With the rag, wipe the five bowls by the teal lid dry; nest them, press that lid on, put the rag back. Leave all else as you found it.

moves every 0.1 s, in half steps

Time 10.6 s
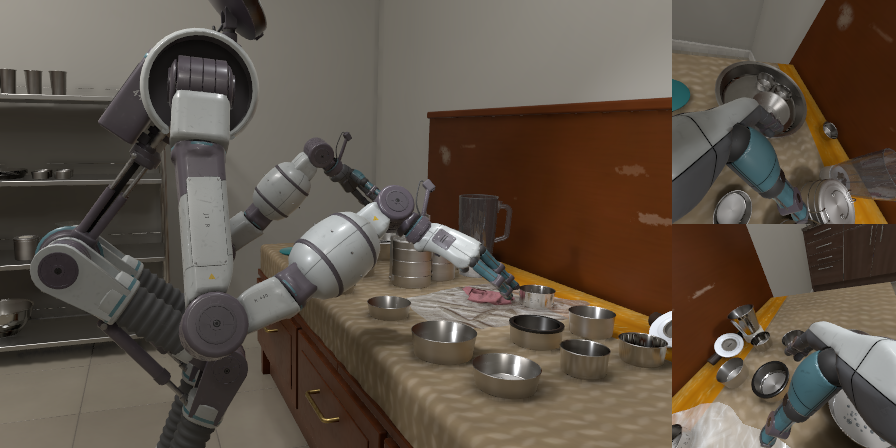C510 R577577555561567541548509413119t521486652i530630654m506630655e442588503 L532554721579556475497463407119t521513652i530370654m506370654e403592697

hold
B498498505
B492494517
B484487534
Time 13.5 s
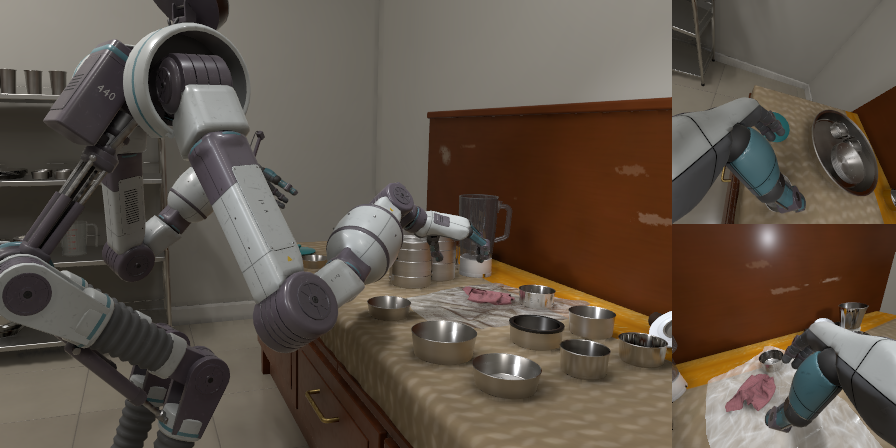C510 R576577612534577554593481469079t522508653i530607655m506608654e481577494 L457554735583556509534463413100t522502653i530382655m506381654e348591662

R530498532480474485500t500510500i500489500m500489500 Lt500495500i500504500m500505500
R532498532480474485500t500501500i500499500m500499500 Lt500495500i500504500m500505500
R532498534479474487500t500510499i500494499m500497499 Lt500495500i500504500m500505500
R530498532479474487500t500499500i500498500m500498500 Lt500495500i500504500m500505500
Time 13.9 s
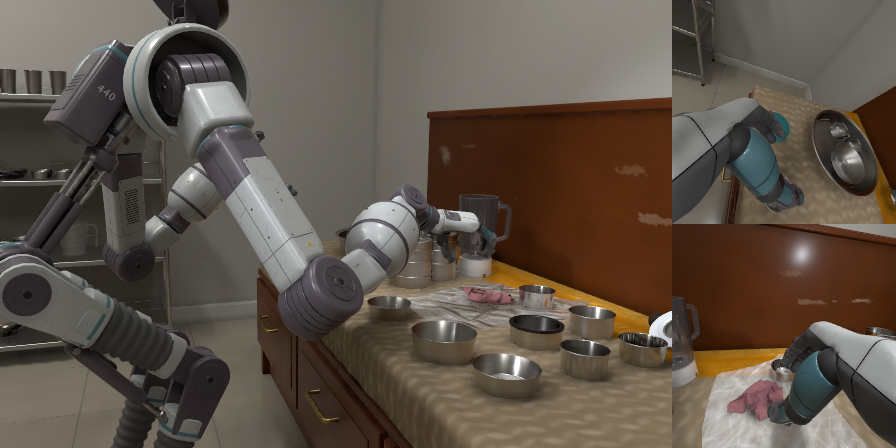C510 R583577619532582548594468491064t522516653i530600655m506601654e492570493 L457554735583556509534463413088t522496653i530387655m506387654e348592662

R530498532481472488500t500503500i500496500m500495500e553458497 Lt500495500i500504500m500505500
R530498532481472488500t500505500i500496500m500498500e553456499 Lt500496500i500504500m500505500
R532496532482474486500t501516498i500490499m500496499e550458504 Lt500496500i500504500m500505500
R530498534480474485500t500499500i501500500m500500501 Lt500496500i500504500m500505500
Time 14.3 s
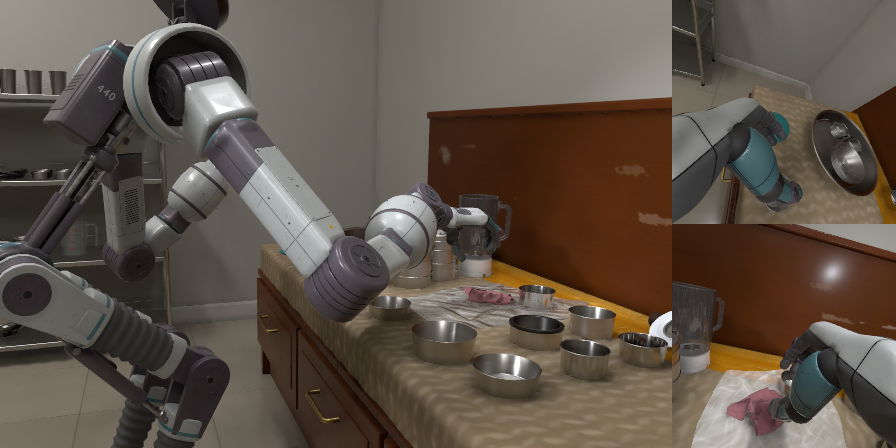C510 R588577625531585543591461512054t522521653i530595654m506597654e503562494 L457554735583556509534463413079t522491653i530391655m506393654e348591662

R530498532479474487500t500496500i500503500m500500501 Lt500496500i500504500m500505500
R530498532479474487500t499492501 Lt500496500i500505500m500505500
R532498532482474486500 Lt500496500i500505500m500505500
R530498534481474488500i500501500 Lt499496500i500505500m500505500
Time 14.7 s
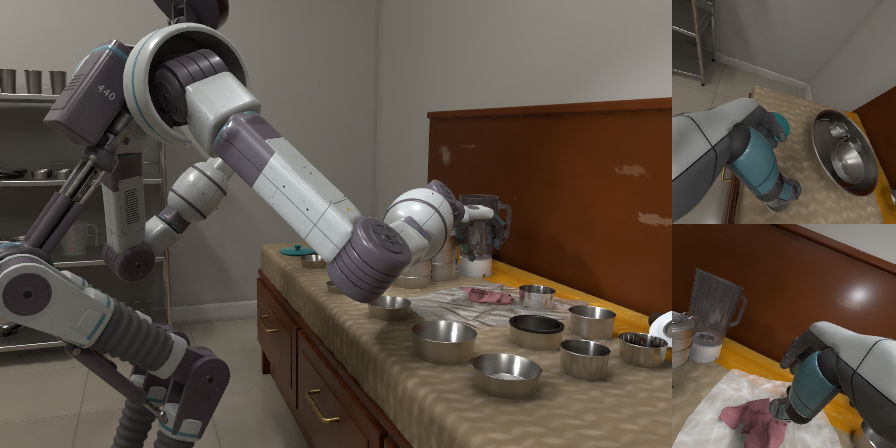C510 R596577632533588535581455537055t521520653i530596654m506596655e512554497 L457554735583556509534463413067t522486653i530398655m506399654e348591662

R528498532481474488500 Lt499496500i500505500m500505500
R527498528483478488500 Lt500496500i500505500m500505500
R521500521487482490500 Lt500496500i500505500m500505500
R510498513493488495500 Lt500496500i500505500m500505500
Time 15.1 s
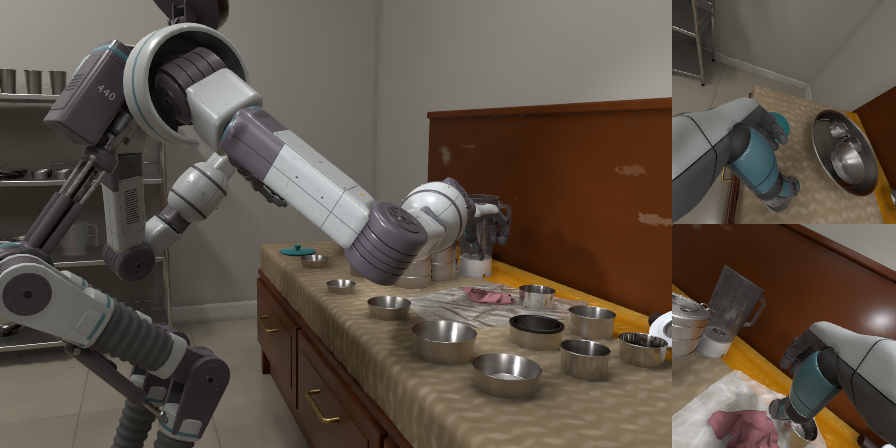C510 R601577637535589530571454554056t521520653i530596654m506596655e519548501 L457554735583556509534463413058t521482653i529403655m506405654e348591662

Lt500496500i500505500m500505500
Lt500496500i500505500m500505500
Lt500496500i500505500m500505500
Lt500496500i500505500m500505500
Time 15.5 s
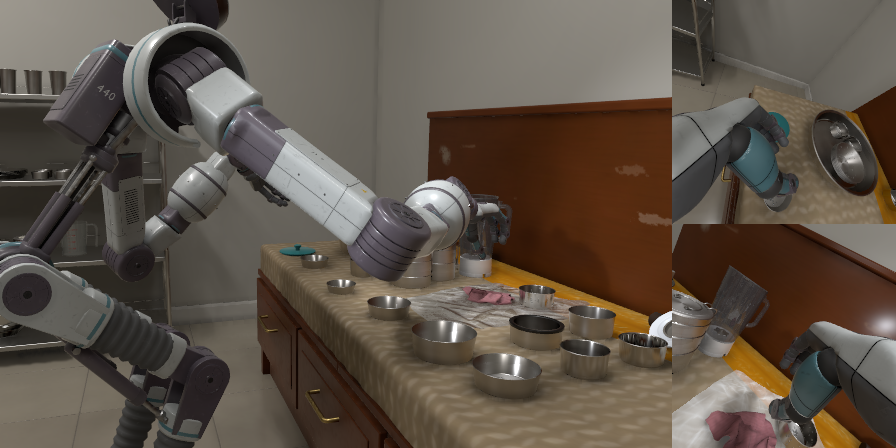C510 R602577638535589529568454557056t521520653i530596654m506596655e520547501 L457554735583556508534463413046t521477653i529410655m506412654e348591662

Lt500496500i500506500m500505500
Lt500495500i500506500m500505500
R500510500495504505500 Lt500495500i500506500m500505500
R502524498490508515500e514492518 Lt500495500i500506500m500505500
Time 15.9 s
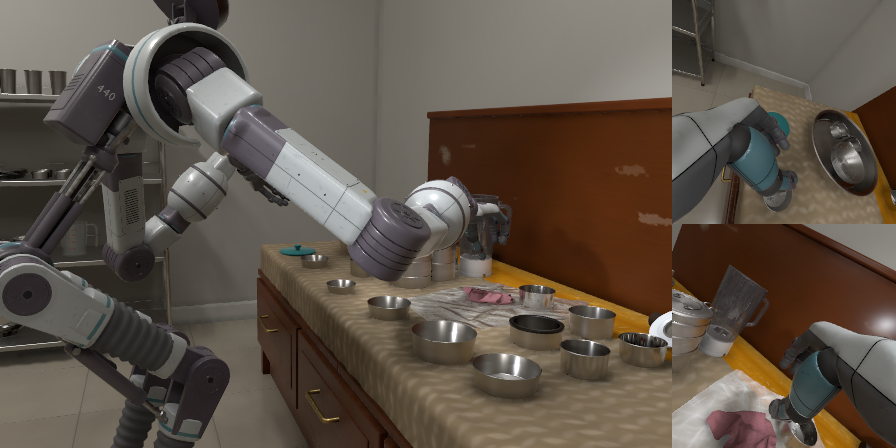C510 R602578638534590528570456557056t521520653i530596654m506596655e520547502 L457554735583556508534463413034t522472653i529417655m506418654e348591662

R502538498487512523500e518490529 Lt500495500i500506500m499505500
R504544499484514526500 Lt500495500i500506500m499505500
R502546498483514526500 Lt500495500i500506500m500505500
R504548497481514526500 Lt500495500i500506500m500505500
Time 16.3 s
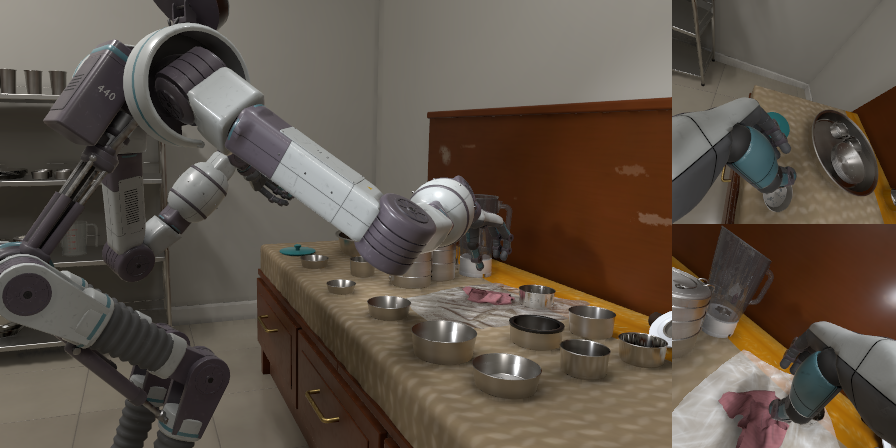C510 R601587637520597515581475553056t521520653i530596654m506596655e524546509 L457554735583556509534463413022t522467653i529424655m506424655e348591662

R502552498481514526500 Lt500495500i501506500m500505500
R502560498483514526500 Lt500495500i501506500m500505500
R502566498488510519500 Lt500495500i500506500m500505500
R502570498493506509500 Lt500494500i500506500m500505500
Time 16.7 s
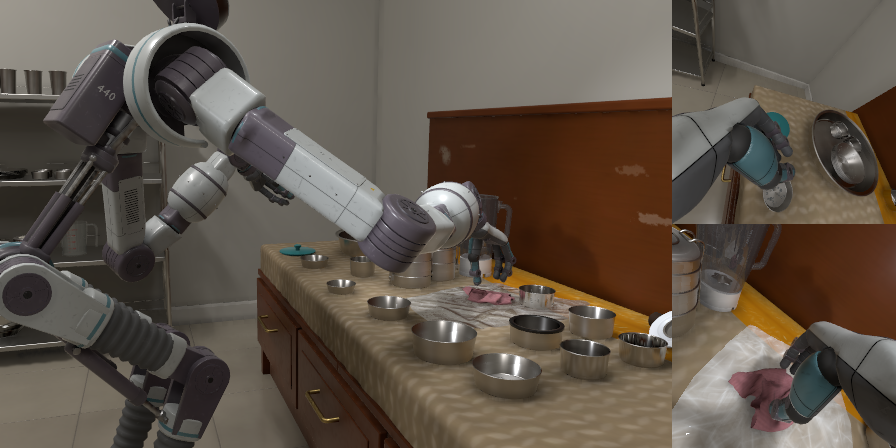C510 R601600636503600502588496547056t521520653i530596654m506596655e525547519 L457554735582556509534463413010t522461653i530431655m506430655e348591662

R502560500e494512513 Lt499494500m500505500
R500542500 Lt499494500m500504500
R500520498500500500500 Lt500494500
R498508500 Lt500494500
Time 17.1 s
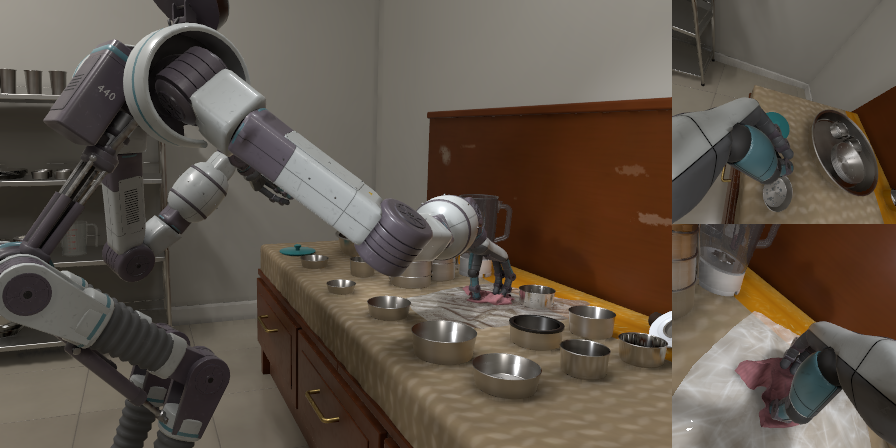C510 R601609636501600501589498546056t521520653i530596654m506596655e524549520 L457554735583556508534463413000t521454654i530435655m506435655e348591662

R500504500 Lt500498499i500501499
Lt501492497i499506497m500503498
Lt502482493i499513495m501506497
Lt502480493i499513495m501507497
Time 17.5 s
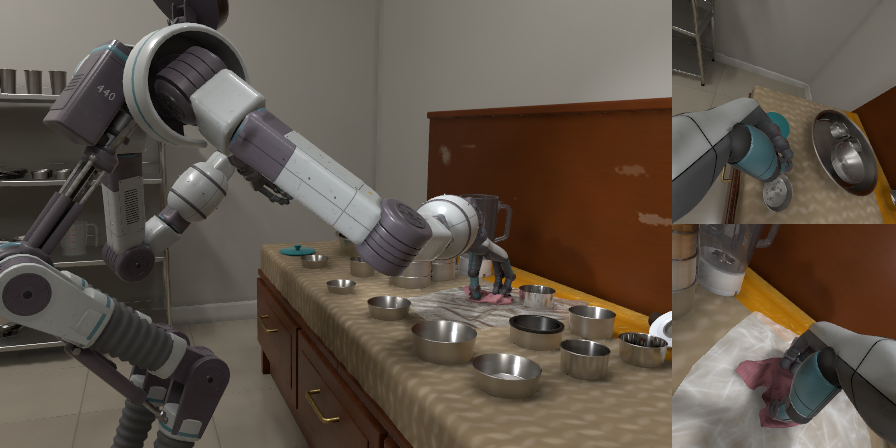C510 R601609636501600501589499547056t521520653i530596654m506596655e524549521 L457554735583556508534463413000t521449652i530436654m506438653e348591662

R500504500t501503500i500497500m500496499 Lt502488496i500509497m500502499
R500508500t501505500i500495500m500494499 Lt501497499i500503499m500499501
R500512500 Lt500501500i500501500m500498501
Ri500496500m500495500
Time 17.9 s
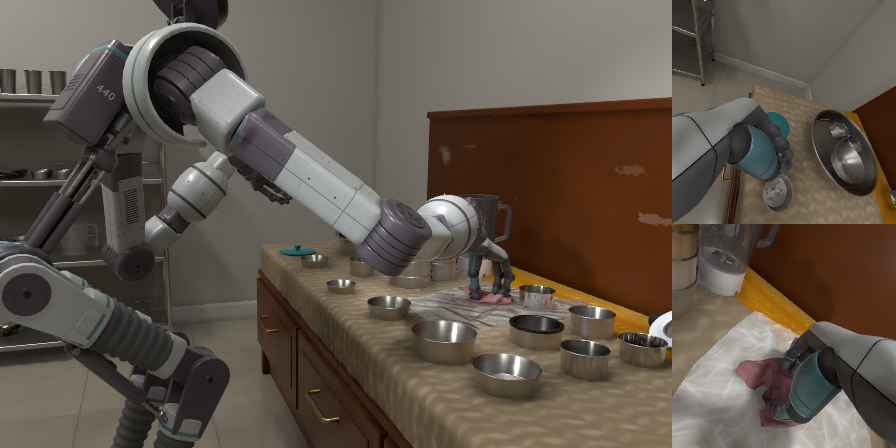C510 R601609636501600501588499547050t521521653i530592654m506591654e524549521 L457554735583556508534463413000t521450652i530436655m506438654e348591662

Rt501500500i500496500m500496500 Li500501499
Ri500496500m500496500
Ri500496500m500496500
Ri500496500m500496500
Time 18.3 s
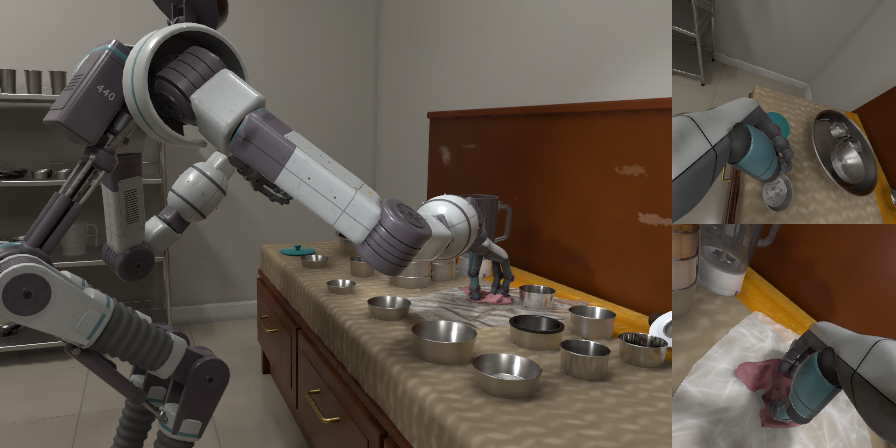C510 R601609636501600501588499547046t520520653i530587654m506587654e524549521 L457554735583556508534463413000t521451653i530435654m506437654e348591662

Ri500496500m500496500 Li500502500
Ri500496500m500496500 Lt501498499
Ri500496500m500496500
Ri500496500m500496500
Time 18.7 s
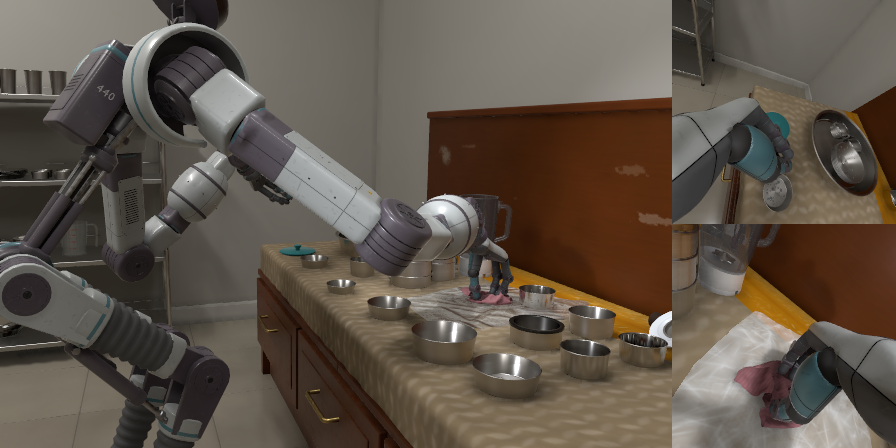C510 R601609636501600501588499547042t520520653i530583654m506582654e524549521 L457554735583556508534463413000t521451652i530436655m506437654e348591662

Ri500496500m500496500
Ri500496500m500496500 Lt501497500i499502499
Ri500496500m500496500
Ri500495500m500496500
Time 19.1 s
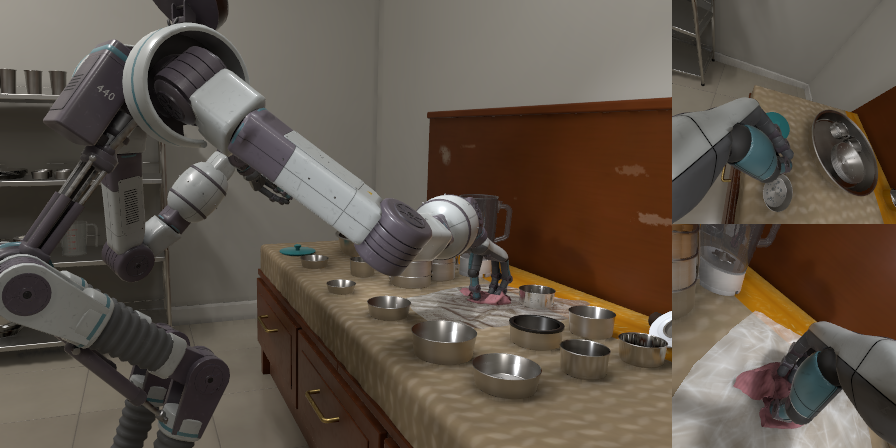C510 R601609636501600501588499547038t520520653i530579654m506577654e524549521 L457554735583556508534463413000t521451653i530436655m506437654e348591662

Ri500495500m500496500
Ri500495500m500496500 Li500503499
Ri500495500m500496500
Ri500495500m500496500 Lt501498499i500502499
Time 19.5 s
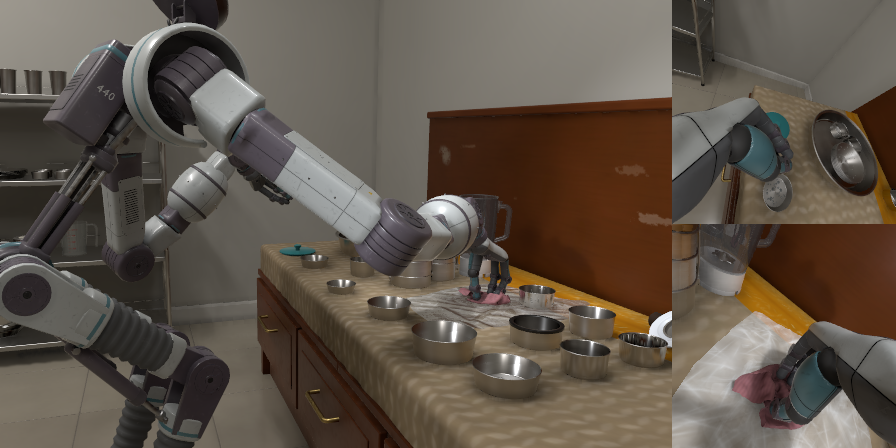C510 R601609636501600501588499547032t520520653i530573655m506572654e524549521 L457554735583556508534463413000t521450653i530436655m506437654e348591662

Ri500494500m500496500
Ri500494500m500495500
Ri500493499m500495500
Ri500492499m500495500
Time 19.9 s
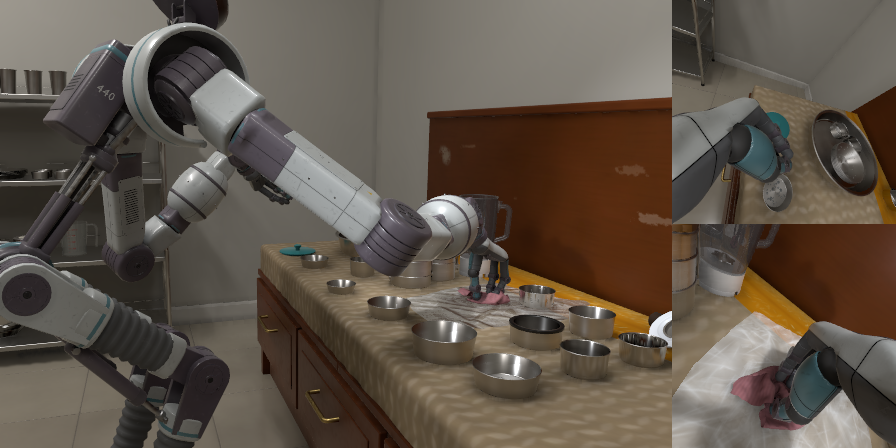C510 R601609636501600501588498547027t520520653i530568655m506567654e524549521 L457554735583556508534463413000t521450652i530435654m506437654e348591662

R498502498i500492499m500495500
R498486498m500495500
R500464498501500496500t501515499i500494498m500498499
R498442500503500490500t502527496i499488495m500495497
